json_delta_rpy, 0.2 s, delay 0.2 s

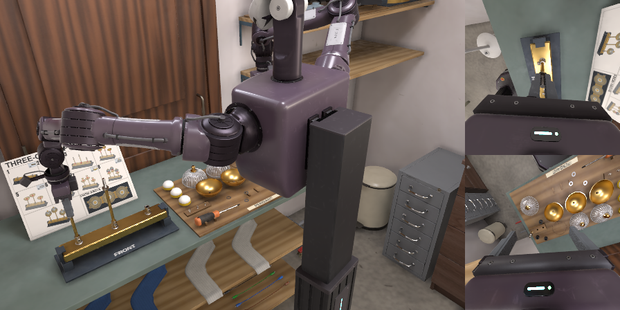R 422 -371 365, -7 -3 -100, 48 88 -6, 110. L 557 437 206, 0 0 -100, 92 -38 0, 8. Base. Camera -507 747 933, 62 -61 -49, -72 -70 -4

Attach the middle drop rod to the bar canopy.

{"right": {"position": {"x": 0.3, "y": 0.4, "z": 0.0}}, "left": {"position": {"x": -0.1, "y": 0.8, "z": 1.8}, "grip": 0.00}}
